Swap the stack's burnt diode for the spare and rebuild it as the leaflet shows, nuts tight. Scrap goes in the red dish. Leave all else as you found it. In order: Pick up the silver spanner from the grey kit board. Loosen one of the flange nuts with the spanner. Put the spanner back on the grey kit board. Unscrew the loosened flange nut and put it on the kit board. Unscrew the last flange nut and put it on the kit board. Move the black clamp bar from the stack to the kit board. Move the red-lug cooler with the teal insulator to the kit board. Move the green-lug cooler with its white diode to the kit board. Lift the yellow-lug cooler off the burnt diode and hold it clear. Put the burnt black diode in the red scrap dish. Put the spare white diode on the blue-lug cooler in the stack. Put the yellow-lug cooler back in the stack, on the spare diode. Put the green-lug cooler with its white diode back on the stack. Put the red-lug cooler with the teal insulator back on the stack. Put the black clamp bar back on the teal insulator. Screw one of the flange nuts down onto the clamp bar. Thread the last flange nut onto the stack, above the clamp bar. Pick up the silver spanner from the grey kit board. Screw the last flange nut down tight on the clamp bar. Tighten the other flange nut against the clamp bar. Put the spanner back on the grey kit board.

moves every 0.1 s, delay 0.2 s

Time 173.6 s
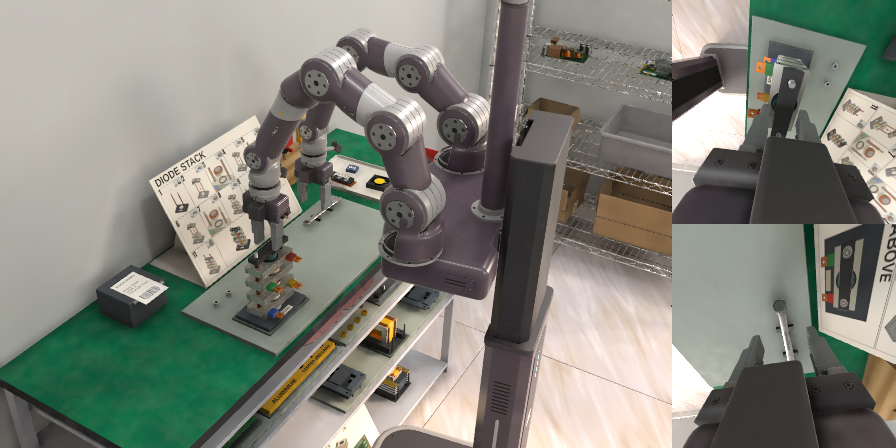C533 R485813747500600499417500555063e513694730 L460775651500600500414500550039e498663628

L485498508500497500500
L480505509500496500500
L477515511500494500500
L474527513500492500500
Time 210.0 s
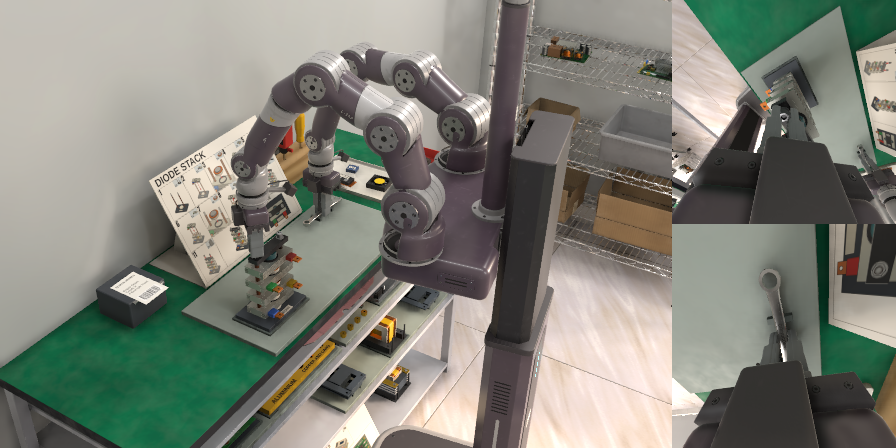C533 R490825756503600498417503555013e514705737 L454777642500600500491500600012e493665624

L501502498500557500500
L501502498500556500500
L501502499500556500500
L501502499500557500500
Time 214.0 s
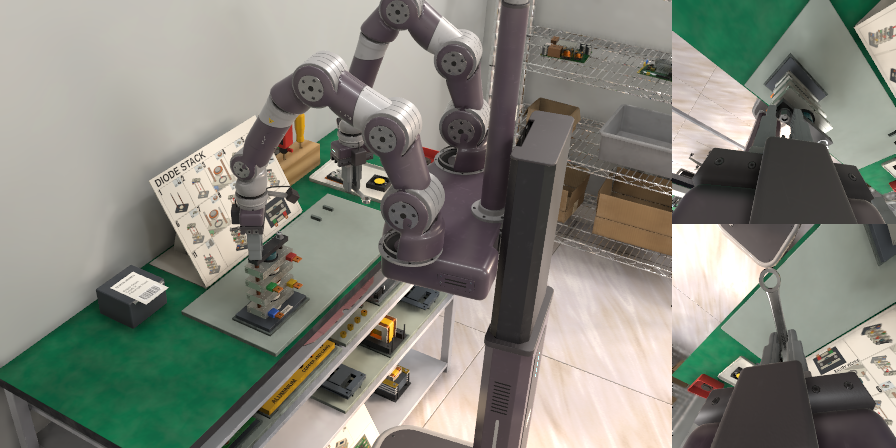C533 R509779713500600500411500454013e536657704 L454778641500600500480500598023e493665624

L501499500500446501500
L501499500500446501500
L501499500500446500500
L501499499500446500500
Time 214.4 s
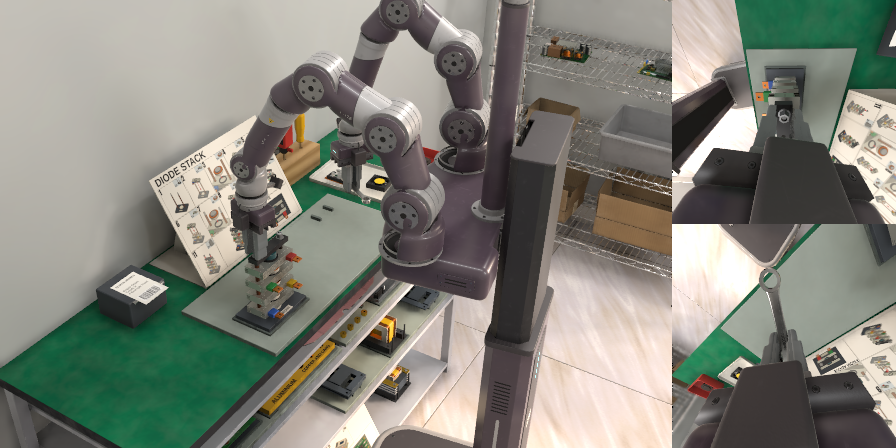C533 R509779713500600500411501454013e536657704 L454778641500600500416500554023e493665624

L501499499500445500500
L501499500500449500500
L501499500499468500500
hold
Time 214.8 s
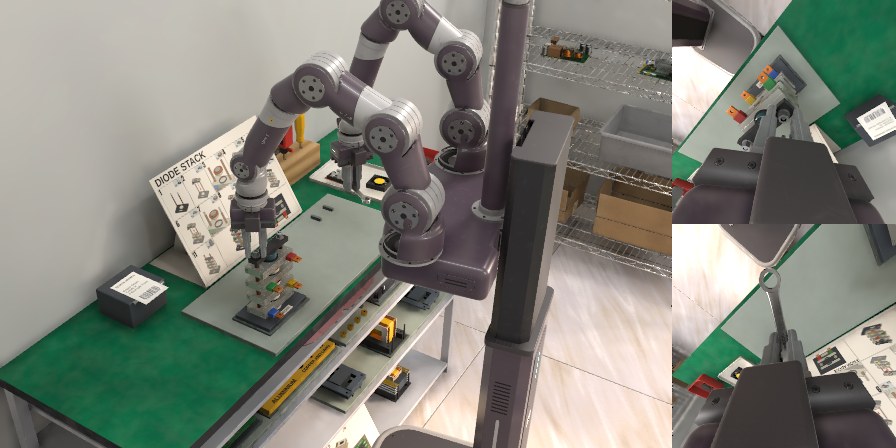C533 R509779713500600500411500454013e536657704 L454778641500600501403500478023e493665624

hold
hold
L501499499501500500477
hold
hold
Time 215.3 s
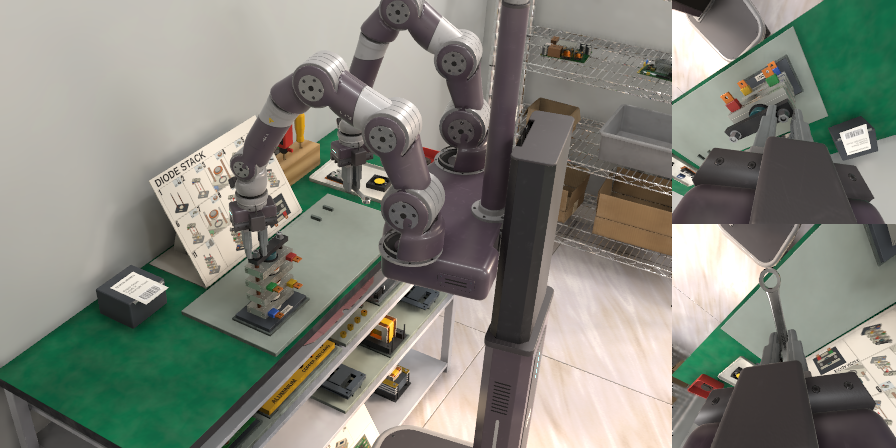C533 R509779713500600500411500454013e536657704 L454778641500600500405500468023e493665624

hold
L501499500500512500500
L501500500500534500500
L501500500500549500500
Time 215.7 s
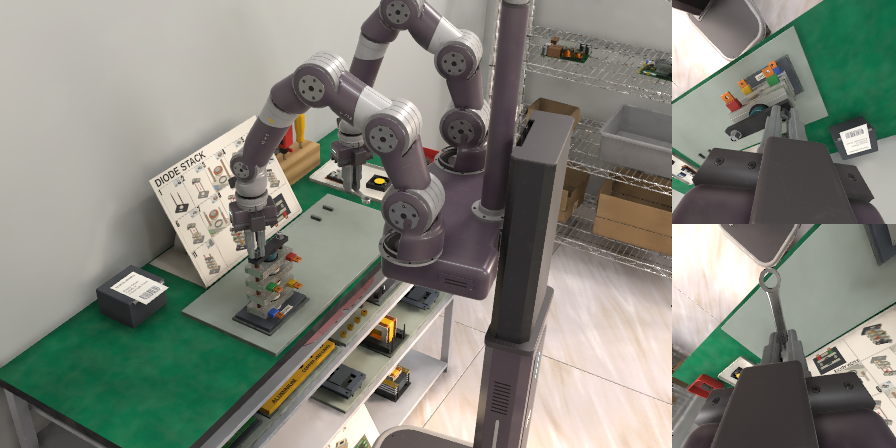C533 R509779713500600500411500454013e536657704 L454778641500600500405501470012e493665624

L501500500500553500500
L501500500500554500500
L502500500501554500500
L502500499501554500500
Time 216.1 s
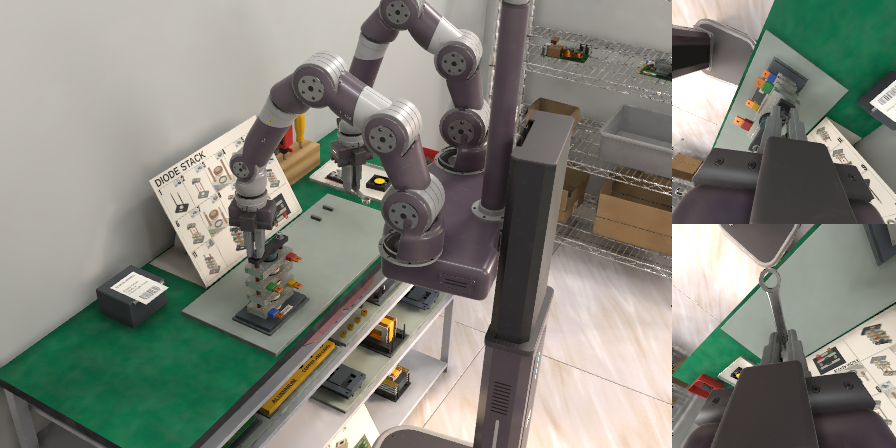C533 R509779713500600500411501454013e536657704 L454778641500600500408500538012e493665625

L502500499500554500500
L502500499500555500500
L503500499500555500500
L503500499500554500500
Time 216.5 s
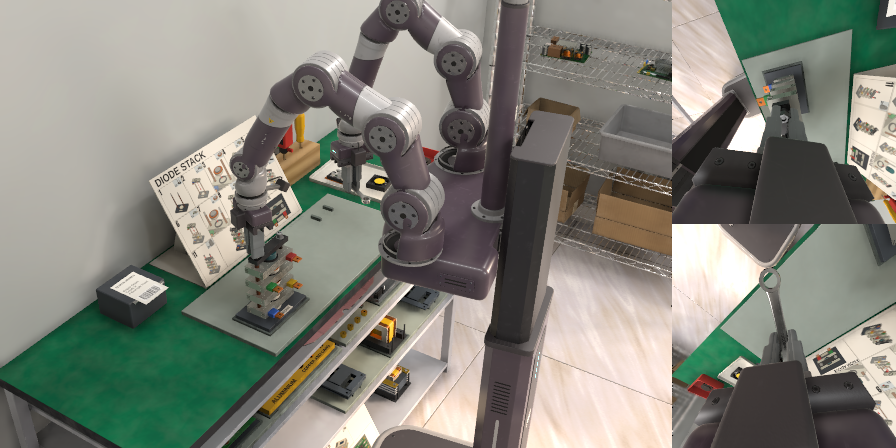C533 R509779713500600500411500454013e536657704 L454778641500600500464500593012e493665624

L503500498500554500500
L503500498500554499500
L503500498500554499500
L502500498500554499500
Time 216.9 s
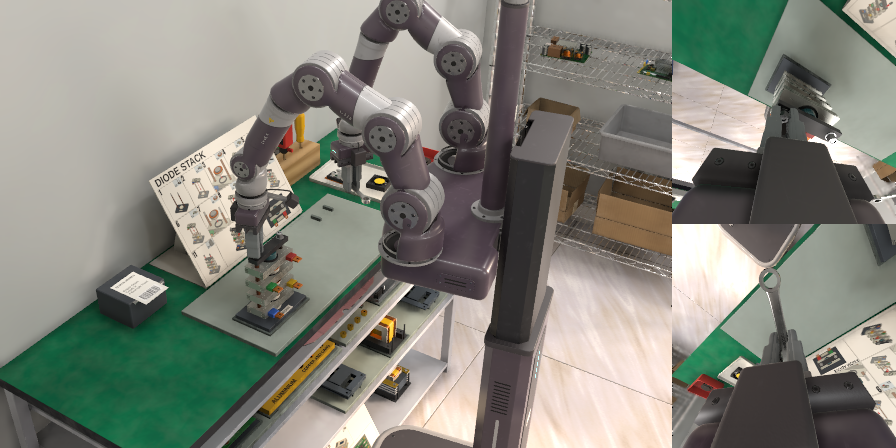C533 R509779713500600500411500454013e536657704 L454778642499600500542500591012e493665624

L502500497500554500500
L502500497500554500500
L502500497500554500500
L502500497500555500500
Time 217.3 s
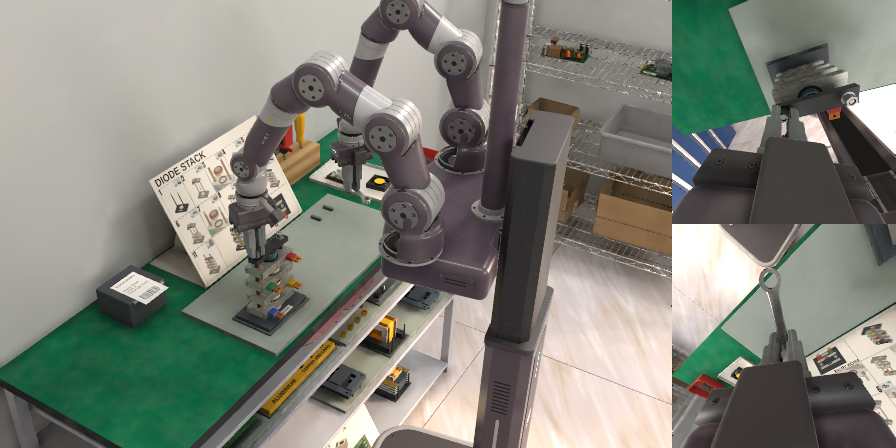C533 R509779713500600500411500454013e536657704 L454778642500600500595500532012e493665624

L501500497500555500500
L501500497500554500500
L501500497500554500500
L501500497500554500500
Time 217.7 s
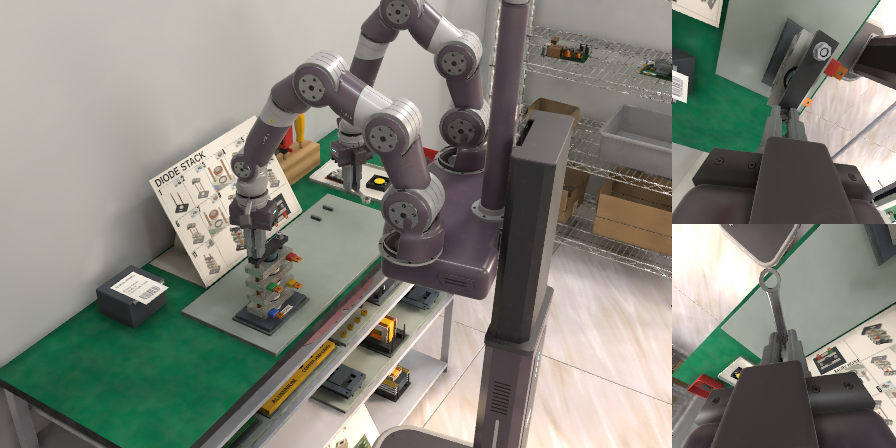C533 R509779713500600500411500454013e536657704 L454778642500600500589500454012e493665624

L500500497500554500500
L500500498500554500500
L500500498500555500500
L500500498500543500500
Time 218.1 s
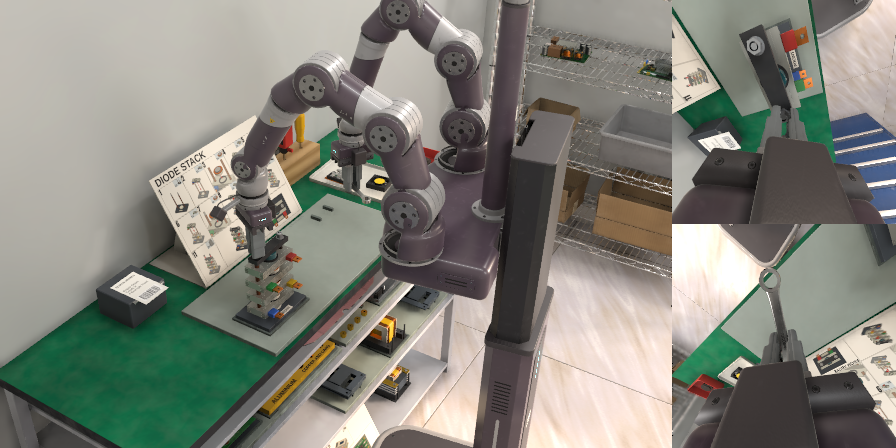C533 R509779713500600500411500454013e536657704 L454778642500600500529500404012e493665624

L500500498500521500500
hold
hold
L500500499500499500511
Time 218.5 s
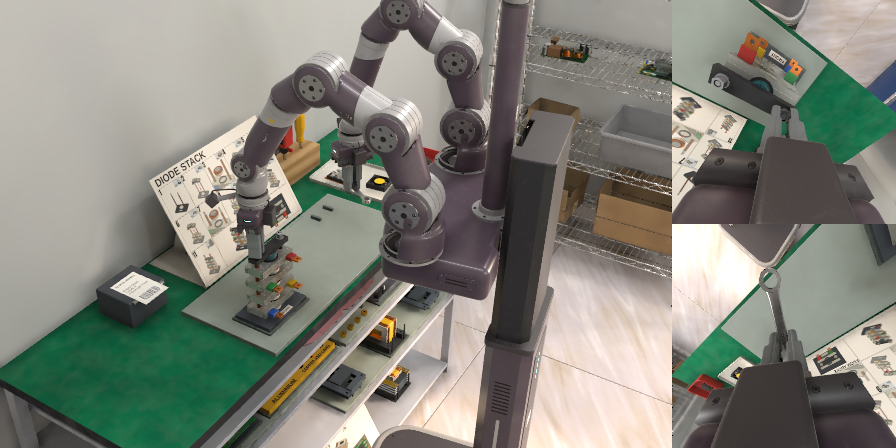C533 R509779713500600500411500454013e536658704 L454778642500600500480500402012e493665625

hold
hold
hold
L501498499500496501500
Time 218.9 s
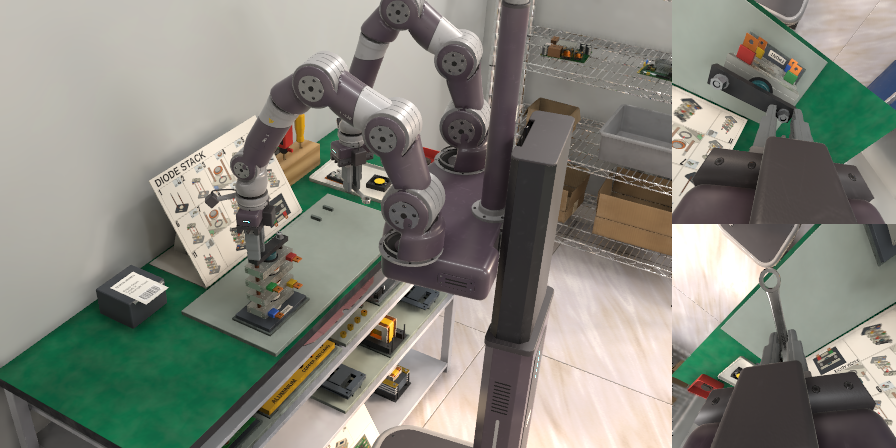C533 R509779713500600500411501454013e536658704 L454778641500600500480500402023e493666625

L501499499500478501500
L501499500500458500500
L501499500500447500500
L501499500500445500500
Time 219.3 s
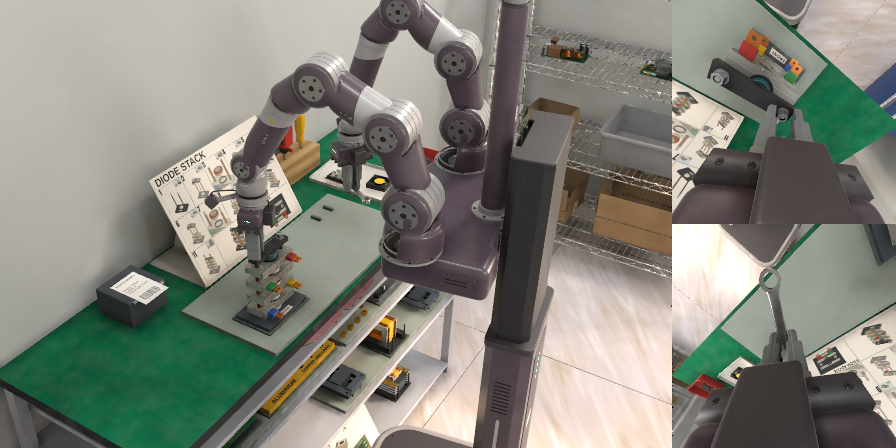C533 R509779713500600500411500454013e536657704 L454778641500600500502500400023e493665624

L501500499500446500500
L501499499499446500500
L501499500499446500500
L501499500500446500500
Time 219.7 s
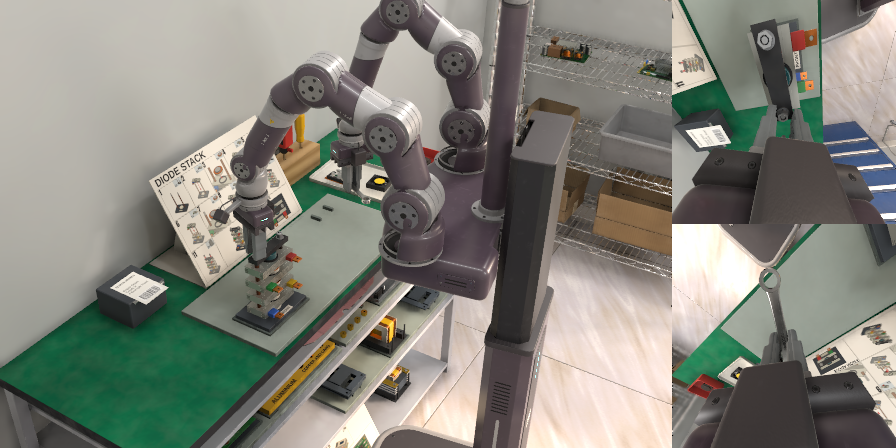C533 R509779713500600500411500454013e536657704 L454778641500600500573500432023e493665624

L501499500500446500500
L501499499500446500500
L501499500500446500500
L501500500500445500500
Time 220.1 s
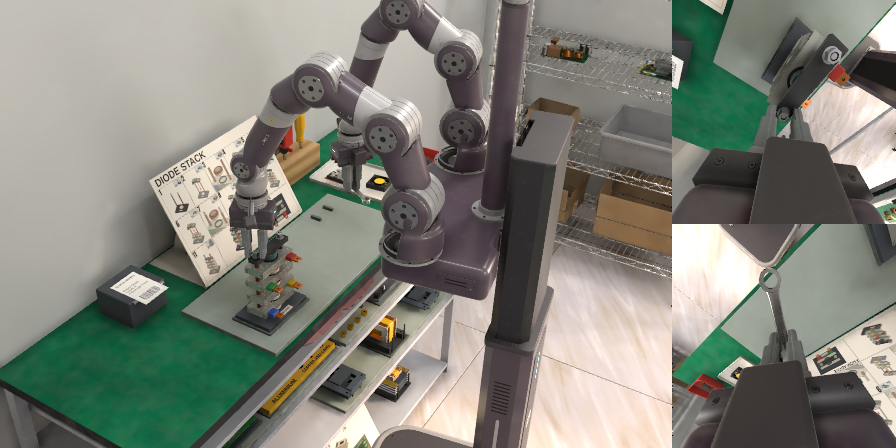C533 R509779713500600500411500454013e536657704 L454778641500600500600500506023e493665624

L501500500499445500500
L501499499499446500500
L501499499500446500500
L501499500500446500500
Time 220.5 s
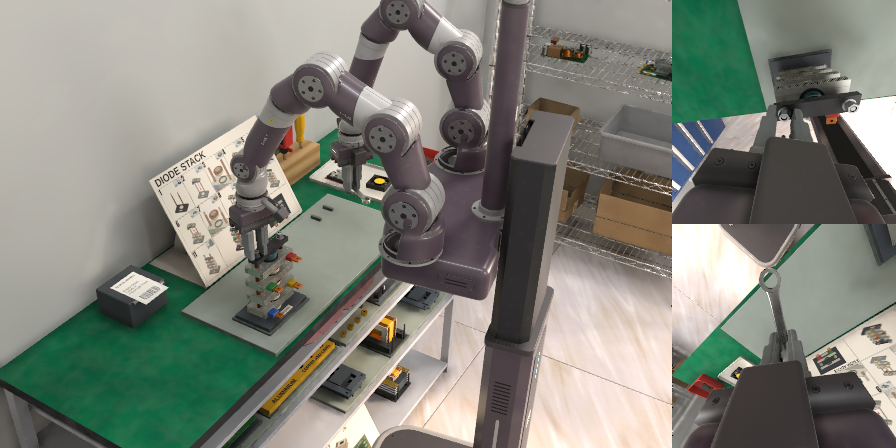C533 R509779713500600500411500454013e536657704 L454778641500600499565500576023e493665625

L501499500500446500500
L501499500500446500500
L501499499500446500500
L501499499500446500500
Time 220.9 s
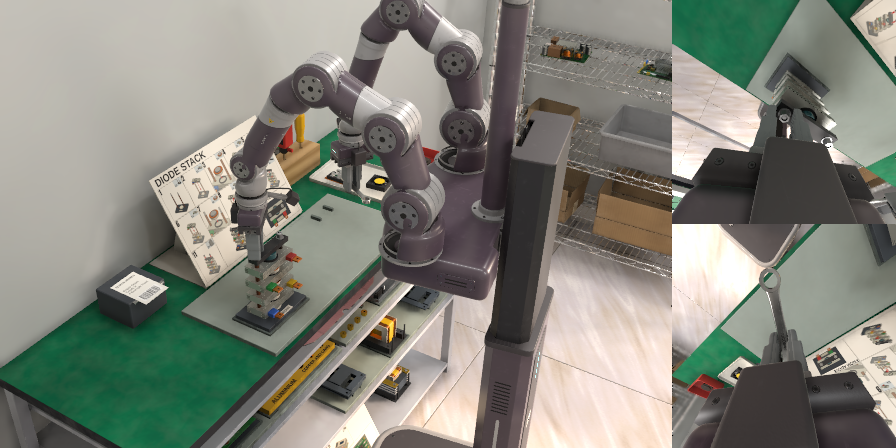C533 R509779713500600500411500454013e536657704 L454778641500600500490500600023e493665625

L501499500500446501500
L501499500499446501500
L502499500500445500500
L501499500500445500500
